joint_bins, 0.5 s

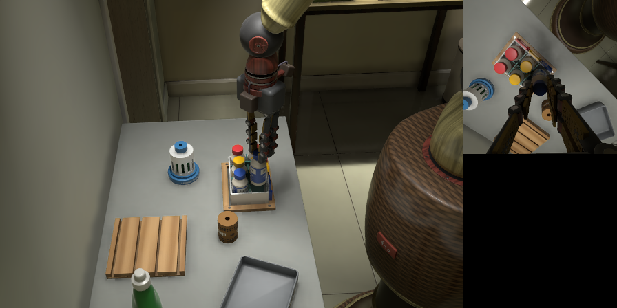R joints 38 -1 39 109 0 33 -59, 371 -262 162, 0 0 -100, -37 93 0, 25. Torso joints 283. Base. Camera 797 497 914, -32 -68 -66, -90 44 -2

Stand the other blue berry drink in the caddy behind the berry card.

128 142 138 123 128 110 128 38 128 128 128 128
